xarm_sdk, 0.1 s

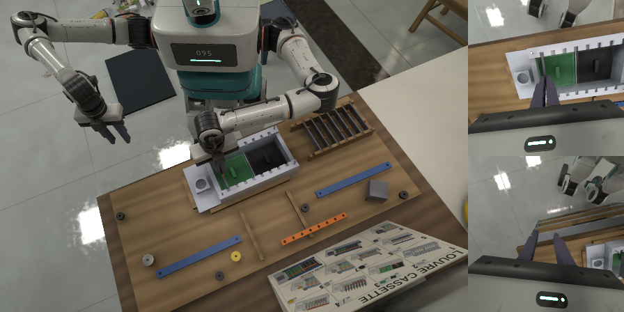R 391 -270 151, 0 0 -100, -13 99 0, 40. L 453 66 107, -1 0 -100, -48 88 1, 4. Base. Camera 843 216 1006, -43 -11 -89, -10 99 -7
right.set_servo_cartesian([390.9, -269.5, 150.8, -179.9, -0.1, -172.6])
right.set_gripper_position(265)
left.set_servo_cartesian([452.6, 66.2, 106.6, 179.7, -0.6, -151.4])
left.set_gripper_position(29)
base.move(0.0, 0.0, 0.0)

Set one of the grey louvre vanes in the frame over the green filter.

right.set_servo_cartesian([391.0, -269.4, 150.8, -179.9, -0.1, -172.6])
left.set_servo_cartesian([453.4, 65.7, 95.7, 179.7, -0.6, -151.5])
left.set_gripper_position(0)
base.move(-0.1, 0.0, 0.0)
